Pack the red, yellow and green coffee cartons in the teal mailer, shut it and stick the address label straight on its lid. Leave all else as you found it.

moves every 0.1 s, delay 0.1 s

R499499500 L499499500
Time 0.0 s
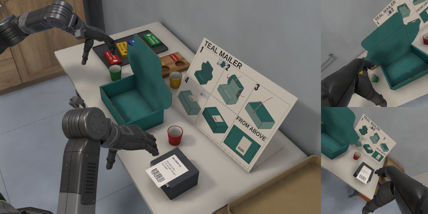C544 R482680389500600500584500554096t515488623i521606624m504606625r487607622l472604602e454673309 L446686507500600500416500446096t515512623i521394624m504394625r487393622l472396602e362673527

hold
Li501500500r500511501l500502501
Li502500500m501500500r500542494l502524507
Li502500500m502500500r502563467l506554496
Lr503549448l507560468
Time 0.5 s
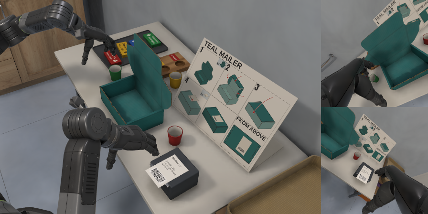C544 R482680389500600500584500554096t515488623i521606624m504606625r487607622l472604602e454673309 L446686507500600500416500446096t515512623i523395624m505394625r487425619l473413608e362673527

Lr502521458l504536455
Ll501510466
Ll500500487
Lr500500498
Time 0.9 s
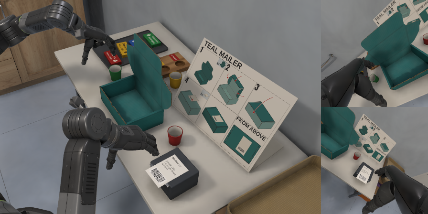C544 R482680389500600500584500554096t515488623i521606624m504606625r487607622l472604602e454673309 L446686507500600500416500446096t515512623i523394624m506394625r490461570l478462564e362673527

Lr500500498l501500498
Ri501500500r500489501l500498501 Lr500500498
Ri502500500m501500500r500458494l502476507 Lr500500498
Rm502500500r502437467l506446496 Ll500499499
Rm502500500r503451448l507440468
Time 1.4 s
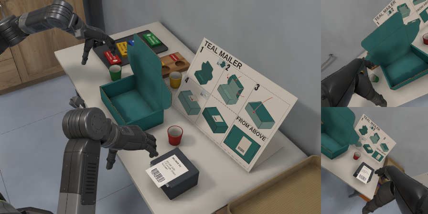C544 R482680389500600500584500554096t515488623i522605624m504606625r487588622l472597606e454673309 L446686507500600500416500446096t515512623i523394624m506394625r490461568l479462561e362673527

Ri501500500r502479458l505464455 Lr500499499l500499499
Rl501490466
hold
Rr500500498l500502495
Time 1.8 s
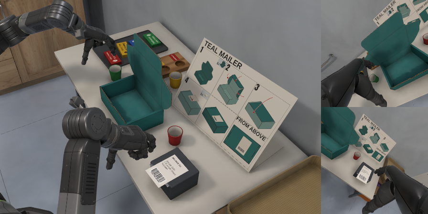C544 R482680389500600500584500554096t515488623i524605624m506606625r490539570l478538564e454673309 L446686507500600500416500446096t515512623i523394624m506394625r490460567l479461560e362673527

Rr500500498l500501497 L493494501
Rr500500498l501500498 L486488503
Rr500500498 L477479506
L470473507
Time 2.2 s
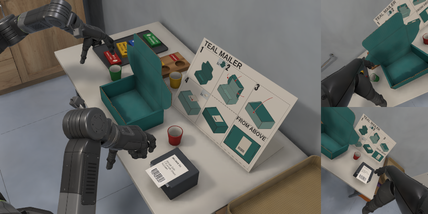C544 R482680389500600500584500554096t515488623i524605624m506606625r490539568l478539560e454673309 L444684507500600500416500446096t515512623i523394624m506394625r490460567l479461560e361672528

L470473507
Rr500501499 L475477506e483488505
L484486504e487488503
L492493502
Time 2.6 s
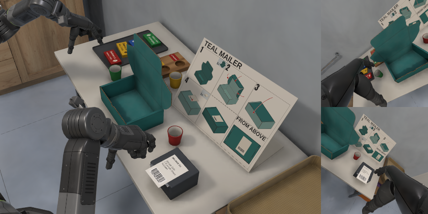C544 R482680389500600500584500554096t515488623i524605624m506606625r490540567l479539560e454672309 L433674510500600500416500446096t515512623i523394624m506394625r490460567l479461560e353667530

hold
hold
hold
R498498500
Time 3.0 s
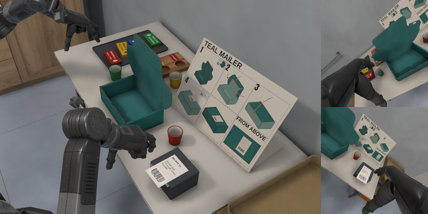C544 R482680389500600500584500554096t515488623i524605624m506606625r490540567l479539560e454672309 L432673510500600500416500446096t515512623i523394624m506394625r490460567l479461560e353666530

L498498500
hold
L498498500
hold
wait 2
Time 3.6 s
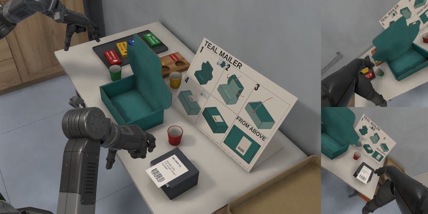C544 R482680389500600500584500554096t515488623i524605624m506606625r490540567l479539560e454672309 L432673510500600500416500446096t515512623i523394624m506394625r490460567l479461560e352666530

B503503497
B509511491
B518523482
B527533475
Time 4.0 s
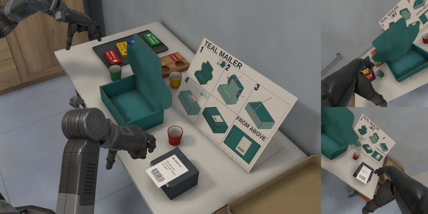C544 R482680389500600501585500552096t515488623i524605624m506606625r490540567l479539560e453672310 L434672511500600501415500448096t515512623i523394624m506394625r490460567l479461560e354666533

B535541468
B539546464
L501500500 B540547462
B540546463
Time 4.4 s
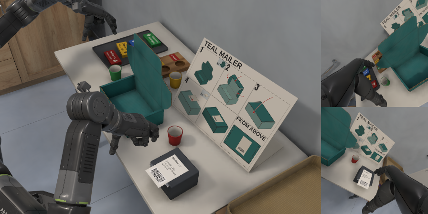C544 R484680402500600500590500543096t515488623i524605624m506606625r490540567l479539560e447672326 L450673528500600500410500457096t515512623i523394624m506394625r490460567l479461560e374666558

B536542466
B530535472
B522526479
B512515488
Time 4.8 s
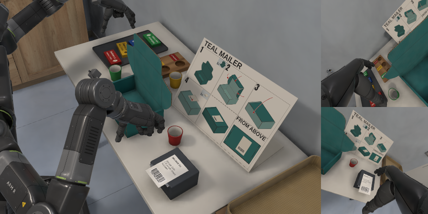C544 R487680410500600500594500535096t515488623i524605624m506606625r490540567l479539560e443672337 L464674539500600499406500465096t515512623i523394624m506394625r490460567l479461560e391666575

hold
hold
hold
hold
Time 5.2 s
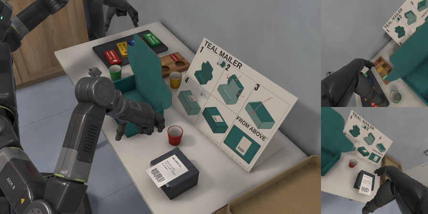C544 R487679409500600500594500534096t515488623i524605624m506606625r490540567l479539560e442672338 L464673538500600500406500466096t515512623i523394624m506394625r490460567l479461560e392666576

hold
hold
hold
hold
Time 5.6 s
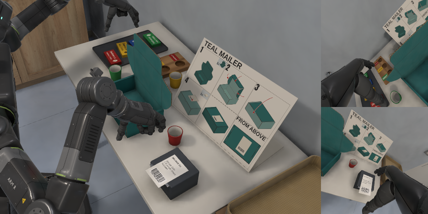C544 R488680410500600500594500534096t515488623i524605624m506606625r490540567l479539560e443672338 L465673539500600500406500466096t515512623i523394624m506394625r490460567l479461560e392666576

hold
hold
hold
L503506513500499500500t500495501i500508501m500505500
L508513527t500490501i500514501m500511500
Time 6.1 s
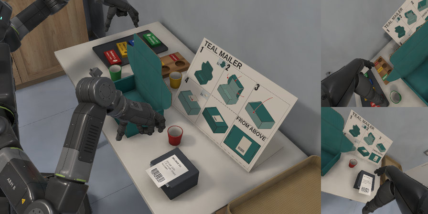C544 R487680410500600500594500534096t515488623i524605624m506606625r490540567l479539560e443672338 L465673539500600500406500466096t515512623i523394624m506394625r490460567l479461560e392666576

L514522543500498500500t500489501i501514500m500512500
L518527553500497500500t500487500i501511500m500512500
L520530558500496500500t500488500i500505500m500512500
L520530560500496499500t500494500i500506500m500506500
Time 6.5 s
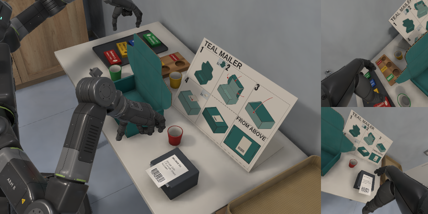C544 R487680410500600500594500534096t515488623i524605624m506606625r490540567l479539560e443672338 L471682556499600500407499463071t515497624i524413625m506409625r490460567l479461560e387673579

L521530560500496499500t500494500m500505500
L521531560t500495500i500502500r500500499e496509502
L521531560501497499500t501482499i499507500m500509499r500500497l500500498e502508499
L521530560501496499500t500498500i500502500m500501500r500500499l501500500
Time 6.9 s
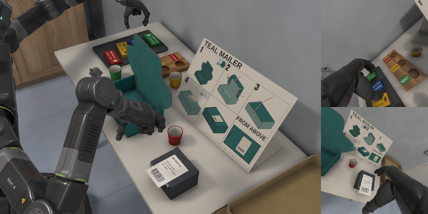C544 R487680410500600500594500534096t515488623i524605624m506606625r490540567l479539560e443672338 L478693576499600499409499459059t515490624i524417625m506416625r490460566l479461560e385676580

L521531560501496499500t499504500i500499500r500500501
L521531558500496499500t499508500l500500501
L519535553500497499500
L517539548501497499500
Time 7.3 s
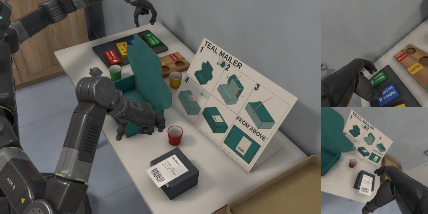C544 R487680410500600500594500534096t515488623i524605624m506606625r490540567l479539560e443672338 L486705599499600499411499455055t515488624i524418625m506417625r490460566l479461560e390679578

L513545534
L508547522501498499500
L504544510
L501534503
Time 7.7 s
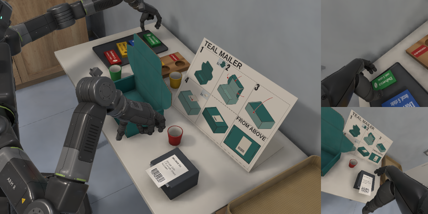C544 R487680410500600500594500534096t515488623i524605624m506606625r490540567l479539560e443672338 L491725615499600499412499452057t515489624i524417625m506417625r490460566l478461560e400685571

L500519500
hold
hold
hold
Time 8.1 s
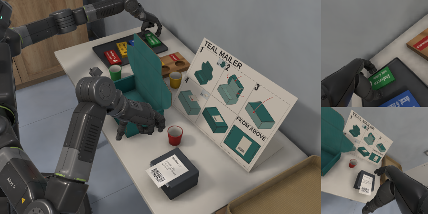C544 R487680410500600500594500534096t515488623i524605624m506606625r490540567l479539560e443672338 L492732615500600500412500452057t515489624i524417625m506417625r490460566l478461560e399688571

L499499499
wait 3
L500501501500502500500
L501503502500504500500
L501507502
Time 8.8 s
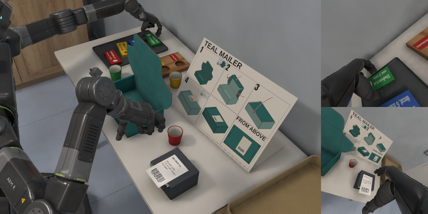C544 R487680410500600500594500534096t515488623i524605624m506606625r490540567l479539560e443672338 L492732615500600500412500453057t515489624i524417625m506417625r490460566l478461560e400688571

L500509500
L495507498
L491503496
L489503496
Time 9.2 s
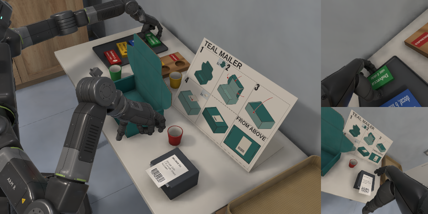C544 R487680410500600500594500534096t515488623i524605624m506606625r490540567l479539560e443672338 L492735615500600500411500455057t515489624i524417625m506417625r490460566l478461560e401689570

L493505497e489503506
L497504498
hold
hold
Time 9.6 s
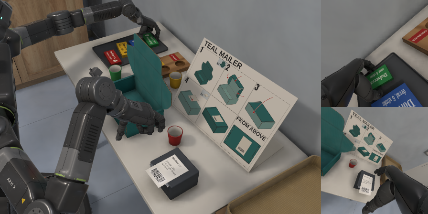C544 R487680410500600500594500534096t515488623i524605624m506606625r490540567l479539560e443672338 L489737614500600500411500455057t515489624i524417625m506417625r490460566l478461560e396691573

Lm501500500
hold
Lt500494500i500506500m500506500
Lt500491500i500511500m500511500
Lt500497500i500501500m500501500
Lt501491499i500502500m500502499r500500498l500500498
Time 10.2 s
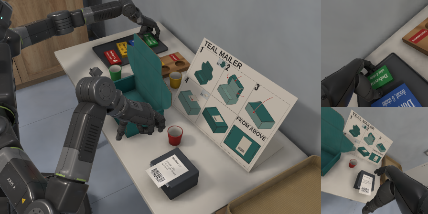C544 R487680410500600500594500534096t515488623i524605624m506606625r490540567l479539560e443672338 L490737614500600500411500455047t515485624i524424626m506423626r490460566l478461560e396690573

Lt501482497i499505499m500505498r500500497l501500497
Lt501480497i499510499m499509498r500500497
L499491500t501483497m499509498r500500497l501499497
L499477500t501481496i499512498m500512497r500500497
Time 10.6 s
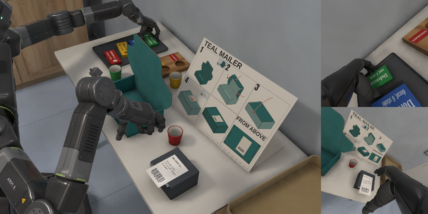C544 R487680410500600500594500534096t515488623i524605624m506606625r490540567l479539560e443672338 L490737614500600500411500455045t515482624i524422625m506422625r490460563l479461557e396690573

L497460497r500500497l500500498
L493446491r500500497l500500498
L486447480
L476459467m499510498r500499497l500499498
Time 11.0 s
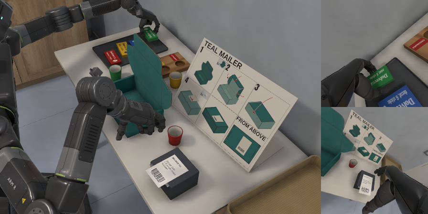C544 R487680410500600500594500534096t515488623i524605624m506606625r490540567l479539560e443672338 L489725613500600500411500455044t515482624i524423625m507423625r490460560l479460554e394686575

L468477456e461498520
L463489448499499500500
L462497445r500499499l500499498
L460500442499499501500
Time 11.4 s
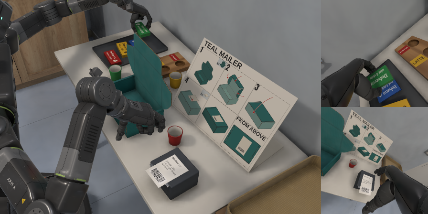C544 R487680410500600500594500534096t515488623i524605624m506606625r490540567l479539560e443673338 L477713595501600501411501454044t515482624i523423625m506423625r490459557l478459552e376685583

L460500442
L460500442r499499499
L461500442499499501500e482497504
L462500440
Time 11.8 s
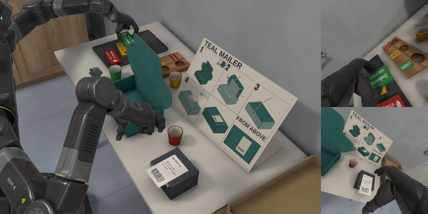C544 R487680410500600500594500534096t515488623i524605624m506606625r490540567l479539560e443673338 L464713576501600501412501453044t515482624i523423625m506423625r490458556l478458551e368685585

L466500439
L473500437
L483500434499499501500
L494500432
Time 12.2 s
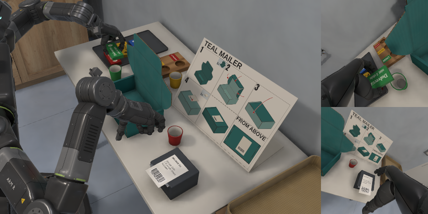C544 R487680410500600500594500534096t515488623i524605624m506606625r490540567l479539560e443672338 L450713550501600501412501452044t515482624i523423625m506423625r490458556l478458551e370685585

L505500431e561503479
L515499432e567497471
L523499436e565482467
L529499438500499500500e561472463
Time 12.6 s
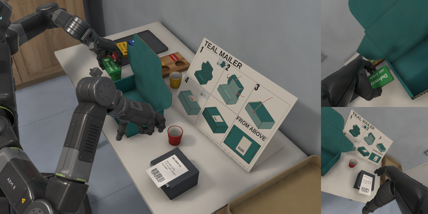C544 R488680410500600500594500534096t515488623i524605624m506606625r490540567l479539560e443672338 L452713527500600500413500451044t515482624i523423625m506423625r490458556l478458551e388686578

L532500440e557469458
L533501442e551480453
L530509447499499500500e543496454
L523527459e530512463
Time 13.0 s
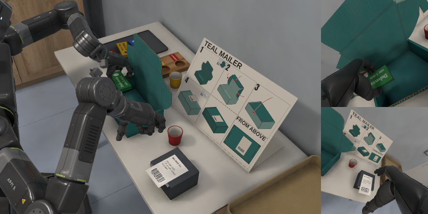C544 R487680410500600500594500534096t515488623i524605624m506606625r490540567l479539560e443672338 L465714504500600501413500450044t515482624i523423625m506423625r490458556l478458551e410676563

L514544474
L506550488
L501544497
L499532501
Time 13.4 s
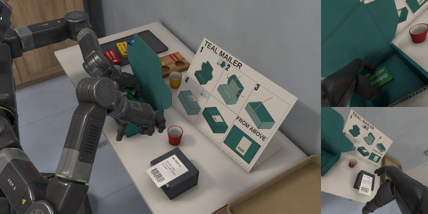C544 R488680410500600500594500534096t515488623i524605624m506606625r490540567l479539560e443672338 L472727491499600500414499450044t515482624i523423625m506423625r490458556l478458551e419683552

L499520501t502481496i499510499m500510498r500499500
L498511501t499511503i501495502m501497502r500501505l501502504
Li502491503m501494503r500502510l501503509
Lt499516504i502490503m501493503
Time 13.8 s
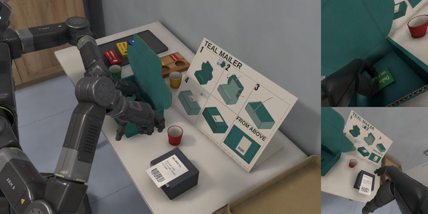C544 R487679410500600500594500534096t515488623i524605624m506606625r490540567l479539560e443672338 L473734491502600500414501450015t516465621i522436623m506433623r490459559l479460553e418687552

Lt498517503i502488503m500492503
L500500501500500500500t498518503i502487503m500492503
R500499501 Lt498519503i502487503m500492503
Lt499515502i501489501
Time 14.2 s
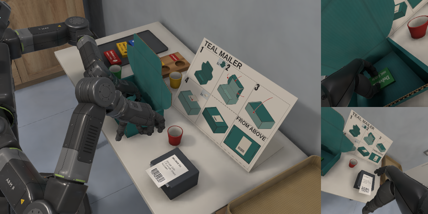C544 R487680410500600500594500534096t515488623i524605624m506606625r490540567l479539560e443673338 L473734491502600500414502449036t515478624i524426626m506427626r490460566l479461559e418687552

L499501501t500504501i499502499m500501500
Lt501498500i499506499m500504499
Lt501501499i499499499m500496498
L498497500t501504499i500493500m500491499
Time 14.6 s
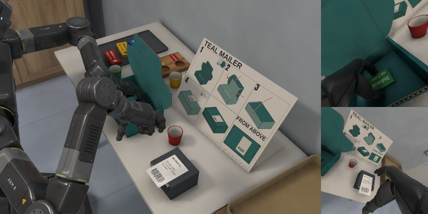C544 R487680410500600500594500534096t515488623i524605624m506606625r490540567l479539560e443672338 L473735491502600500414501450046t515487625i524425626m506425626r490460566l479461560e418688552

Lm500491499
L499497501t500501500i500496500m500496500
L499497501
L499496501m500501500
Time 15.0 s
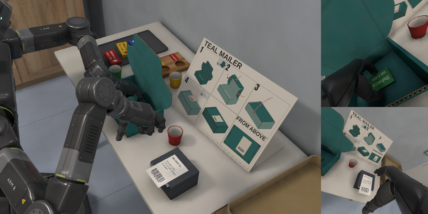C544 R487680410500600500594500534096t515488623i524605624m506606625r490540567l479539560e443672338 L473734491502600500414501450058t515490624i524418626m506416625r490460566l479461560e418687552

L499488500
L499476500
L497462503
L492451509e496473508
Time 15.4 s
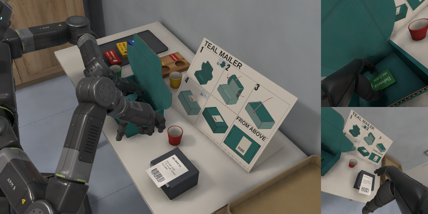C544 R487680410500600500594500534096t515488623i524605624m506606625r490540567l479539560e443672338 L473728491502600500414501449057t515489624i524417625m506417625r490460566l479461560e419684552

L482454522500501500500e486474520
L470468537500502500500e472483535
L462487548500503501500e459496546
L462496553500503501500e450501548
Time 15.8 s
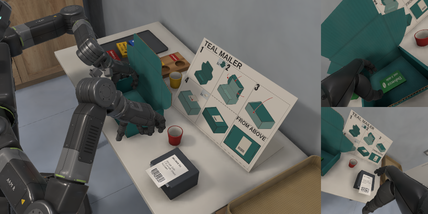C544 R487680409500600500594500534096t515488623i524605624m506606625r490540567l479539560e443672338 L467714499502600500413502451057t515489624i524417625m506417625r490460566l479461560e413677559

L466499556500503501500e442502547
L470500559500503501500
L478499562500504501500
L485499565500504501500
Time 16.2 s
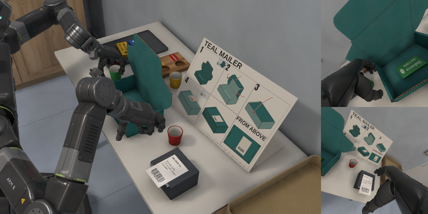C544 R487680410500600500594500534096t515488623i524605624m506606625r490540567l479539560e443672338 L454713520501600500411501454057t515489624i524417625m506417625r490460566l479461560e392677577

L494499566500503500500
L502499567500503500500
L509499566500503500500e461498508
L513499566501503500500e471497505
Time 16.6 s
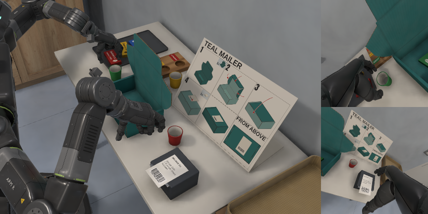C544 R487680410500600500594500534096t515488623i524605624m506606625r490540567l479539560e443672338 L451713548500600499409500459057t515489624i524417625m506417625r490460566l479461560e364678586

L514499565501503500500
L514499564501503500500
L514503562500503500500
L514510560500503499500
